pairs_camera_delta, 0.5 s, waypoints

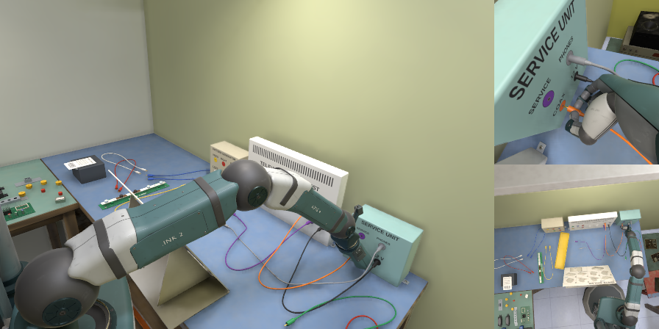R 335 290 1002, 4 28 96, 62 75 -24, 0, tips 18 35 106, 19 55 108, 7 45 63. Base. Camera 720, 5 -90 -43

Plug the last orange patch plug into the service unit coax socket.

position x=+3 y=+6 z=+6 rotation rx=+0.2 ry=-0.1 rz=+0.0 grip=-1 thumb thumb_x=+1 thumb_y=+4 thumb_z=-2 index index_x=+1 index_y=-5 index_z=-3 middle middle_x=+0 middle_y=+0 middle_z=+0 | base forward=+0 left=+0 turn_left=+0.0
